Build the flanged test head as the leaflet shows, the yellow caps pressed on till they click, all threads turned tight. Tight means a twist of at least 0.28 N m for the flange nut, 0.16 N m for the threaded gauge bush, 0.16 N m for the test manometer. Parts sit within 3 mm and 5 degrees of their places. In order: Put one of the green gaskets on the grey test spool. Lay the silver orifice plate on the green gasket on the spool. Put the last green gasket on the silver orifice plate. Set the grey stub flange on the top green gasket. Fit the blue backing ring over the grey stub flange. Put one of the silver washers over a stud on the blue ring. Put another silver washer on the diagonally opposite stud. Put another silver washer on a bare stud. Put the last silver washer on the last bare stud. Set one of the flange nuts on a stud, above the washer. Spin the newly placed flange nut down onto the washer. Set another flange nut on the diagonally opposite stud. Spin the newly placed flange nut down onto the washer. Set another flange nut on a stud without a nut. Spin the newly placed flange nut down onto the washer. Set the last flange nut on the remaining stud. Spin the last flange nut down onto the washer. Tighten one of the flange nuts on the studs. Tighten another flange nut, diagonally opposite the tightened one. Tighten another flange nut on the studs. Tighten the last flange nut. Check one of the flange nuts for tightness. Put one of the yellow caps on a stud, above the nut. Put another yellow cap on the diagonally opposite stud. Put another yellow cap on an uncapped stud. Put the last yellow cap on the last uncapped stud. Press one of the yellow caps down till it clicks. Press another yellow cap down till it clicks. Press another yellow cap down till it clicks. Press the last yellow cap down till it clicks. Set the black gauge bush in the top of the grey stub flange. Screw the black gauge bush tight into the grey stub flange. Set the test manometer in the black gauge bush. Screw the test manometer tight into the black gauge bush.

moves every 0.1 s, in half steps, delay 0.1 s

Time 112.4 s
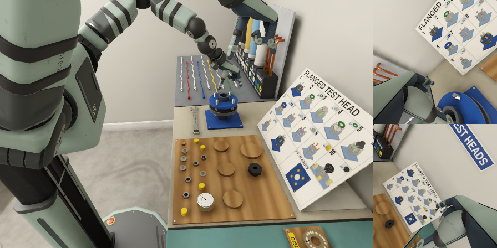C536 R531536356499600500599501516061t513489603i513589604m505537562r491534556e466487296 L542598442500600500401500484059t513511603i513414605m505463563r492466555e464512457

B491500431
B491500434
B492500442
B494500454
B496500470
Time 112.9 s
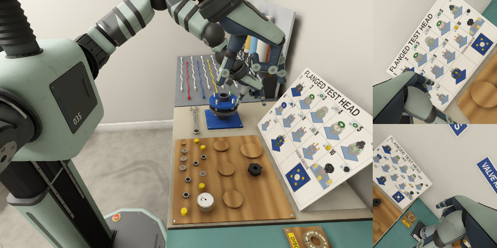C536 R521536325499600500600501492061t513489603i513589604m505537562r491534556e445487283 L552598405500600500400500508059t513511603i513414605m505463563r492466555e479512440

B498500486
R499500504
hold
hold
hold
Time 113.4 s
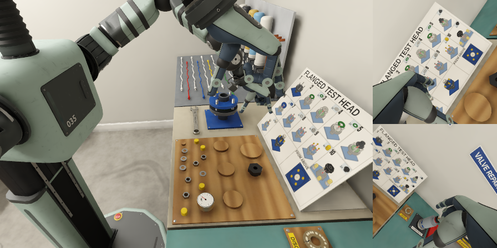C536 R519536321499600500599501488061t513489603i513589604m505537562r491534556e443487282 L554598400500600500401500511059t513511603i513414605m505463563r492466555e481512438

hold
hold
hold
hold
hold
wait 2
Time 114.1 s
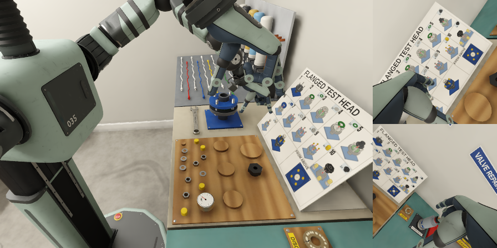C536 R519536321499600500599501488061t513489603i513589604m505537562r491534556e443487282 L553598400500600500401500511059t513511603i513414605m505463563r492466555e480512438

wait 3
L484508491500502500500t500498501i500503501
L466520482500504500500t500494501i500507498
L445536471501508498500t500492500i500510494
L429546463499510497500t500490495i500511489
L420552457499512497500t499489490i500509487
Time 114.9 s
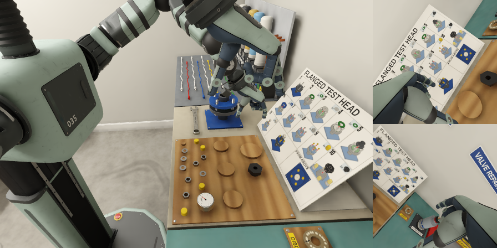C536 R519536321499600500599501488061t513489603i513589604m505537562r491534556e443487282 L545604395501600500401501516048t513504604i513424602m505463563r492466555e481513438

L419554455500512500500t499489487i500509491
L417556454500512500500t500489490i500503496
L417556454499512497500t501490494i501503499
L417556454499512497500t500496498i500504500
L419554455501512498500t500497499e527538464
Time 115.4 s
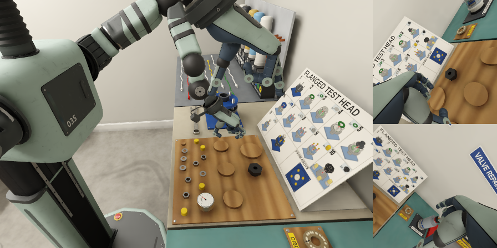C536 R519536320499600500599501488061t513489603i513589604m505537562r491534556e443487282 L524619383502600499404503527026t513487591i513433591m505463563r492466555e486518432

L420552457500512500500t500496499i500504499m500500499
L427548462498512499500t501500500i500501500m500500499
L444538469498508499500t500499500i500503499
L459526479500506500500t500495499i501507498m500500498r500500498
L478512489t500501500i500499500m500500501r500499500
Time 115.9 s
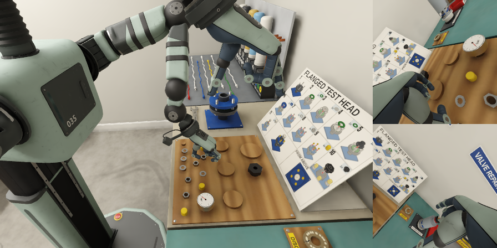C536 R519536320499600500599501488061t513489603i513589604m505537562r491534556e443487282 L507631373503600498407504536022t513485590i514438591m505463562r492466555e491527422

Lt500501500m500500501r500500501
Lr500500501
hold
hold
hold
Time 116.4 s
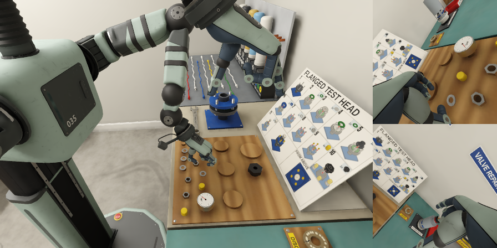C536 R519536320499600500599501488061t513489603i513589604m505537562r491534556e443487282 L505632372503600499407503537023t513485590i514436591m505463562r492466555e492528421

L499500502
hold
L499500502
hold
hold
L501516498501500498500
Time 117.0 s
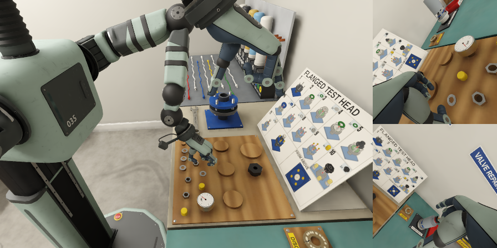C536 R519536320499600500599501488061t513489603i513589604m505537562r491534556e443487282 L505633372503600499407503536023t513485590i514436591m505463562r492466555e491528422

L503534497
L503540497
L501536496
L499532497
L498526499
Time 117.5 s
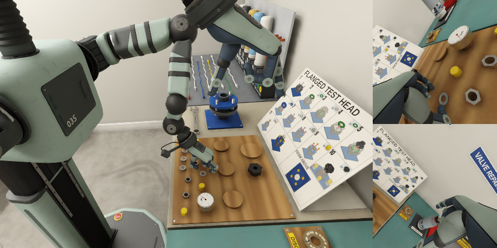C536 R519536320499600500599501488061t513489603i513589604m505537562r491534556e443487282 L506642372504600499407504537023t513485590i514436591m505463562r492466555e493536419

L498514499
L498504499
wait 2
Lt501500501
Lt501499501i500501501
Lt501496501i501505501
hold
Li501505500
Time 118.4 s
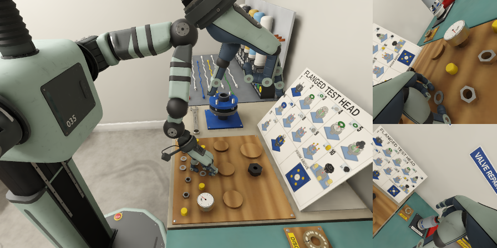C536 R519536320499600500599501488061t513489603i513589604m505537562r491534556e443487282 L506644372504600499407504537020t513484590i514439592m505463562r492466555e494538419

Lt500497500i500505500
Li500505500
Lt500497500i500505500
Lt501497500i501505500
Lt501496500i501505500
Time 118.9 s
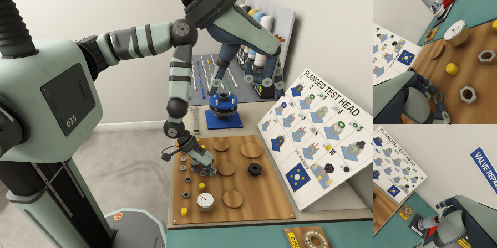C536 R519536320499600500599501488061t513489603i513589604m505537562r491534556e443487282 L506644371504600499407504536013t514480590i515446592m505463562r492466555e494538419

Lt501496500i501505500
Lt500499500i500501500
L497502501t500498499i500503498m500500499r500500499
Lt500496498i500505497m500500497r500500497
Li501505497
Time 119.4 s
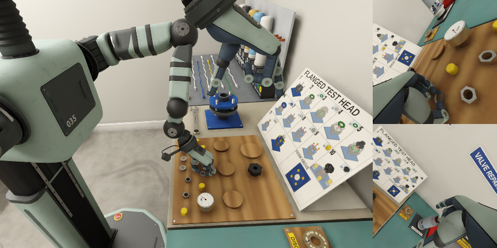C536 R519536320499600500599501488061t513489603i513589604m505537562r491534556e443487282 L506644372504600499407504537010t514478590i515448592m505463562r492466555e494538419

Lm500500497
Lm500500497r500500498
Lr500500498
hold
Lm500500497r500500498
hold
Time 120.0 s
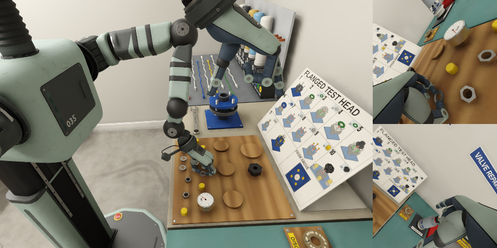C536 R519536320499600500599501488061t513489603i513589604m505537562r491534556e443487282 L506644372504600499407504537009t514477590i515447592m505463557r492466551e494538419

L498498499
L498494499m500500498r500499498
L498490499
L497486501
L499474504m500499499r500499499
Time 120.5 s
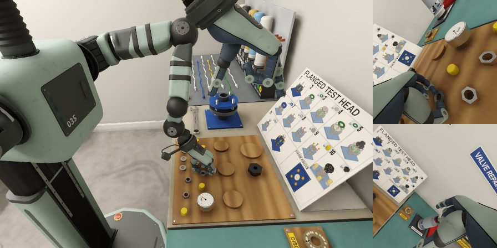C536 R519536320499600500599501488061t513489603i513589604m505537562r491534556e443487282 L506642372504600499407504537009t514477591i515447592m505463554r492465548e493536419

L501460509500502500500
L510444528500506500500e483450549
L519434549500508500500e471442579
L525434566500508500500e458442600
L529438578500510500500e446454608
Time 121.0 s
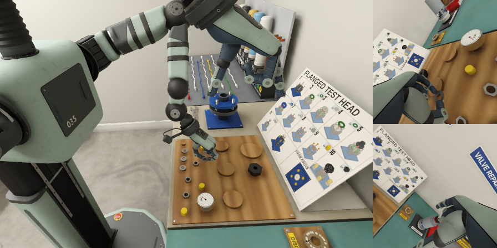C536 R519536320499600500599501488061t513489603i513589604m505537562r491534556e443487282 L510628381504600499409504541010t514477591i515447592m505462553r492464548e487523434

L529444583500510500500e437466608
L531446584500510500500
L532450586500510500500
L534454587500510500500
L534458587500510500500
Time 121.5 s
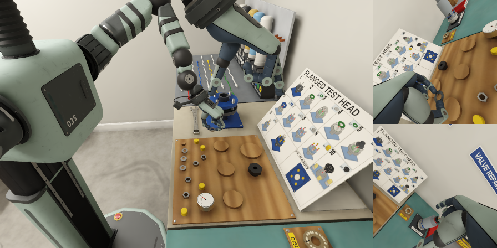C536 R519536321499600500599501488061t513489603i513589604m505537562r491534556e443487282 L519614404503600498413504549010t514477591i515447592m505462553r492464548e468517460

L535460590501512498500
L535462591501510498500
L535464591502510501500
L535466591502510501500
L536470592502510501500
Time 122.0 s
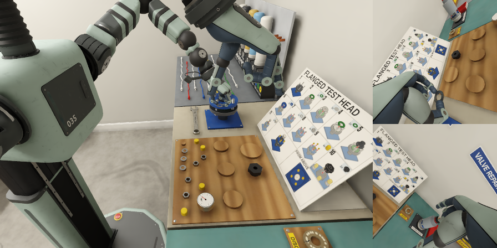C536 R519536321499600500599501488061t513489603i513589604m505537562r491534556e443487282 L528605429503600498418504558010t514477591i515447592m505462553r492464548e455517470

L536476592500510500500e494512510
L536480594500510500500e503518508
L536492594500510500500
L536500592502510501500
L533520580503510499500
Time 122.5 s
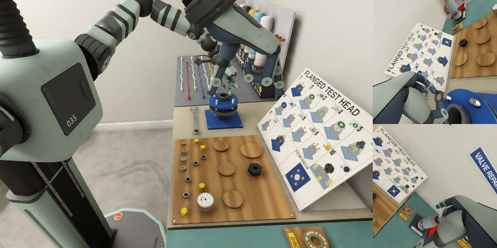C536 R519536321499600500599501488061t513489603i513589604m505537562r491534556e443487282 L538602455502600497424504565010t514477591i515447592m505462553r492464548e457521472

L526538564501508498500
L513544542500506500500
L505536519500504500500
L500520504501502498500
hold
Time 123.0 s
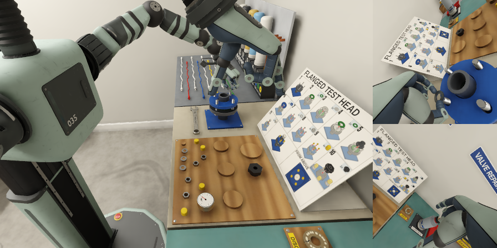C536 R519536321499600500599501488061t513489603i513589604m505537562r491534556e443487282 L542611465502600498428503569010t514477591i515447592m505462553r492464548e463529470

hold
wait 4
L497496497
hold
hold
hold
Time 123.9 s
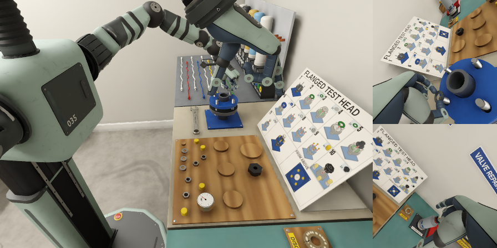C536 R519536321499600500599501488061t513489603i513589604m505537562r491534556e443487282 L542611465503600498428504569010t514477591i515447592m505462553r492464548e463529470

L498500499
L498504499
L498504499
L500504500
L500502500
hold
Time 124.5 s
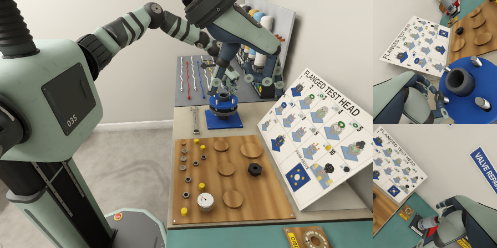C536 R519536321499600500599501488061t513489603i513589604m505537562r491534556e443487282 L543612465503600498428504569010t514477591i515447592m505462553r492464548e464531470

L499500497
L499500497
L499500497
L501500498
hold
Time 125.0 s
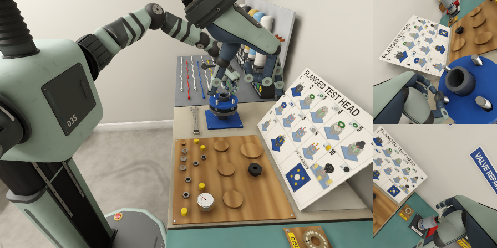C536 R519536321499600500599501488061t513489603i513589604m505537562r491534556e443487282 L543613465503600498428504569010t514477591i515447592m505462553r492464548e465531470

L499498497
L499500497
hold
L496500499
hold
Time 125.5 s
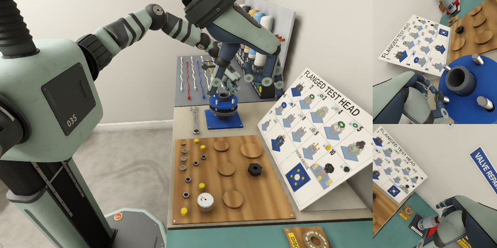C536 R519536321499600500599501488061t513489603i513589604m505537562r491534556e443487282 L544614465503600498428504569010t514477591i515447592m505462553r492464548e465532470

L496502499
L496500499
hold
hold
hold
L496508499
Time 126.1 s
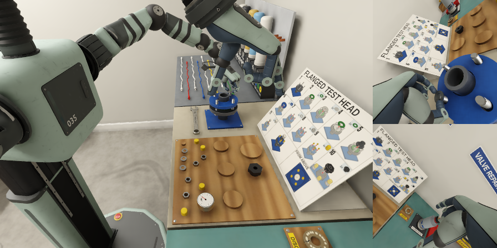C536 R519536321499600500599501488061t513489603i513589604m505537562r491534556e443487282 L543614465503600498428504569010t514477591i515447592m505462553r492464548e465532470

L496518499
L496518499
L499510497t499498499i500504499r500499499
L497504497t500499500i500502500r500500499
Lt500501500i500499500r500501500
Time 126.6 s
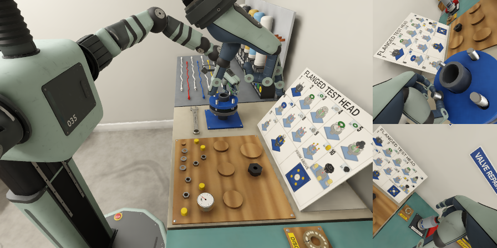C536 R519536321499600500599501488061t513489603i513589604m505537562r491534556e443487282 L543618465503600498428504569010t514477591i515447592m505462553r492464547e466534470

Lr500501501
Lt500502500r500500501
Lt500503500i500495500m500501503r500500503
Lt499505500i499493500m500501506r500501505
Lt500503500m500502506r500502505
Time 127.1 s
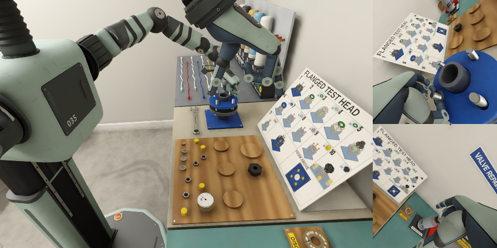C536 R519536321499600500599501488061t513489603i513589604m505537562r491534556e443487282 L543618465503600498428504569015t514480591i515443592m505463555r492465550e466534470

Lm500500506r500501505
Lm500500504
Lr500500502
Lr500500501
Lm500500501r500500501
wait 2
L498476499
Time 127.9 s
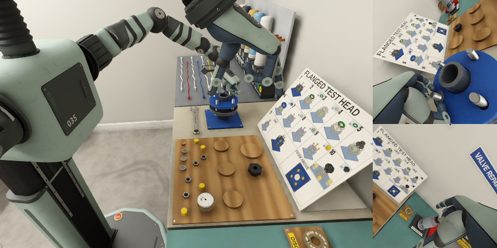C536 R519536321499600500599501488061t513489603i513589604m505537562r491534556e443487282 L543618465503600498428504569018t514482591i514439592m505464562r492466555e466534470

L497454497
L489434485
L476426469t499502500i499499500
L460438443500498500500t499503500i499497500
L445462422500496500500e454460514
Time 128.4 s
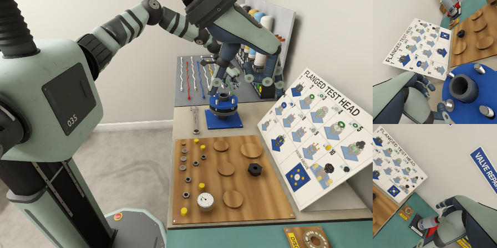C536 R519536321499600500599501488061t513489603i513589604m505537562r491534556e443487282 L541604461503600498428504569019t514483591i514439592m505464562r492466555e459522471

L439486411500496500500e455474514
L438500408500496500500e468484511
L438508406499496502500e478488506
L440512407e488494504
L439518409500498500500
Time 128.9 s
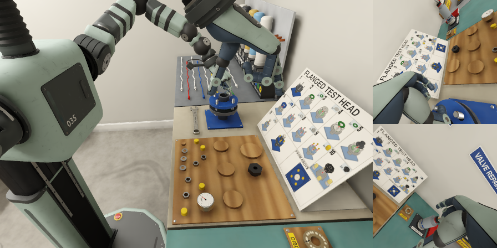C536 R519536321499600500599501488061t513489603i513589604m505537562r491534556e443487282 L526603437503600498425504566022t513485591i513436592m505464562r492466555e450518474

L440520407500496500500
L439524409500496500500
L439526409500496500500
L441528410
L442532412499498502500
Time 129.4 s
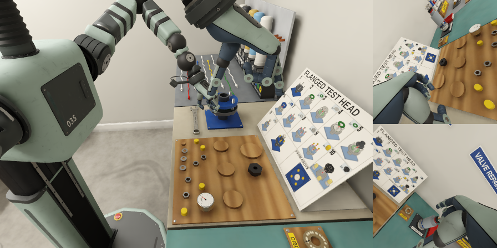C536 R519536321499600500599501488061t513489603i513589604m505537562r491534556e443487282 L510609413503600498423504564022t513485591i513436592m505464562r492466555e456516470

L442536412499496502500
L442538412498496499500
L444542415498496499500
L447544418500496500500
L449548423
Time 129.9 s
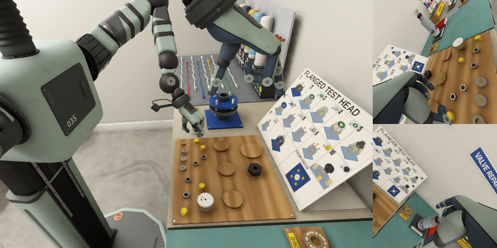C536 R519536321499600500599501488061t513489603i513589604m505537562r491534556e443487282 L496620390503600498421503561022t513485591i513436592m505464562r492466555e478520451

L456550433500498500500e569554409
L467546452e547556437
L483538474498498499500e527546465
L493522491e512526487
Le503510493
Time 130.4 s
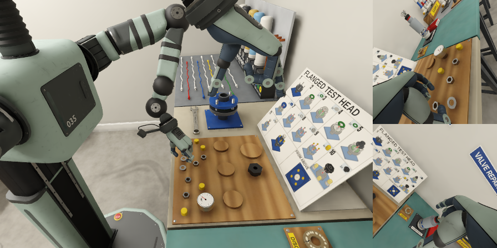C536 R519536320499600500599501488061t513489603i513589604m505537562r491534556e443487282 L488632376503600498420504559022t513485591i513436592m505464562r492466555e489532437

hold
hold
hold
hold
L499500502
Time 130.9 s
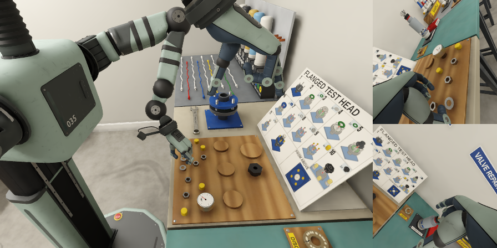C536 R519536320499600500599501488061t513489603i513589604m505537562r491534556e443487282 L488632376503600498420504560022t513485591i513436592m505464562r492466555e489532436

hold
L499500502
hold
hold
hold
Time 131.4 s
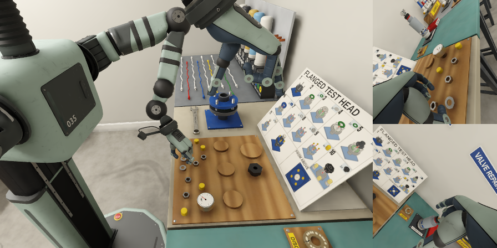C536 R519536321499600500599501488061t513489603i513589604m505537562r491534556e443487282 L488632377503600498420504560022t513485591i513436592m505464562r492466555e489532437

L499514502
L499528504
L500534504
L501530503
L498526499
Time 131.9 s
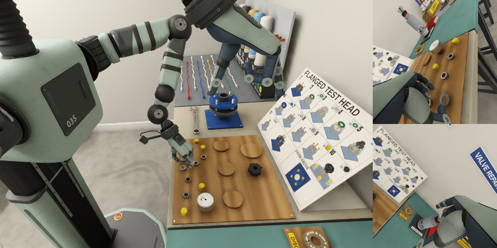C536 R519536321499600500599501488061t513489603i513589604m505537562r491534556e443487282 L488639378503600498420504560022t513485591i513436592m505464562r492466555e489539439

L498522499
L498514499
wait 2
Lt500498500i500502500
Lt501495500i501505500
Li501505500
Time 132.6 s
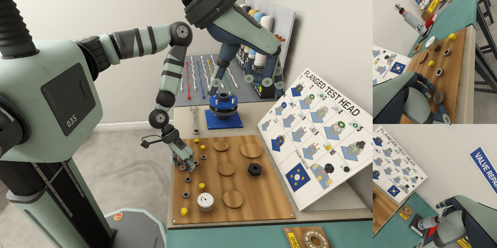C536 R519536321499600500599501488061t513489603i513589604m505537562r491534556e443487282 L488642378503600498420504560021t513484591i513437592m505464562r492466555e490543439

Li501506500
Li500505500
Lt500498500i500505500
Li500505500
Lt500497500i501506500
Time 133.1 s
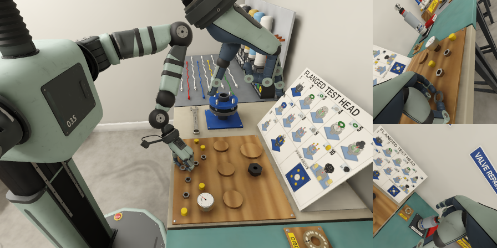C536 R519536321499600500599501488061t513489603i513589604m505537562r491534556e443487282 L488642377503600498420504560012t514479591i514445592m505464562r492466555e490543439

Lt501497500i501506500
Lt500499499i500502499
Lt500497498i500504497m500500498r500500498
Li501504497m500500497
Lt500495498i501505497r500500497
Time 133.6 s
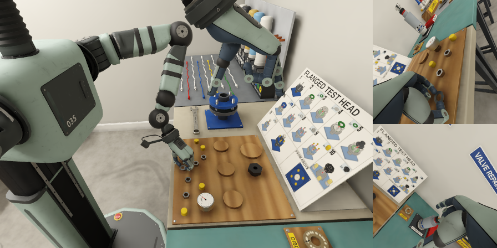C536 R519536320499600500599501488061t513489603i513589604m505537562r491534556e443487282 L489642377503600498420504560009t514477590i515447592m505464561r492466554e490543439

Lm500500497
Lt500496499i501506498m500500497r500500498
Lr500500498
hold
Lm500499498r500499498
L497496501
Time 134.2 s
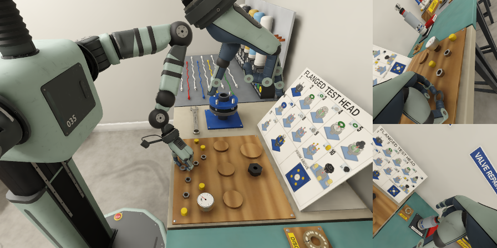C536 R519536321499600500599501488061t513489603i513589604m505537562r491534556e443487282 L488642377503600498420504560009t514477591i515447592m505464557r492466551e490543439

L497492501
L498490499
L498488499e499490504
L499476502e495478507
L501462507e491460512
